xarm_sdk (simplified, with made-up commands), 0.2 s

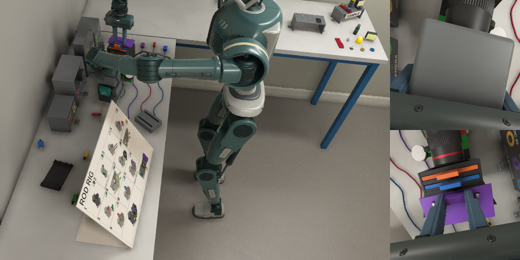R 535 -133 177, 2 14 -99, 99 -17 0, 28. L 562 25 102, -8 -45 -89, -99 17 0, 82. Base. Camera 244 1196 1226, -5 -63 -77, -99 -5 10
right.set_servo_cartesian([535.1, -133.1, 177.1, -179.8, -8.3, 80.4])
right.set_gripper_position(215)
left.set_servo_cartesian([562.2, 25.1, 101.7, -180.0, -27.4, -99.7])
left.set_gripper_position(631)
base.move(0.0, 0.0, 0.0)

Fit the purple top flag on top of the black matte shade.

right.set_servo_cartesian([537.1, -133.0, 175.1, -179.8, -8.3, 80.4])
right.set_gripper_position(334)
left.set_servo_cartesian([560.5, 21.0, 89.2, -180.1, -27.2, -99.7])
left.set_gripper_position(532)
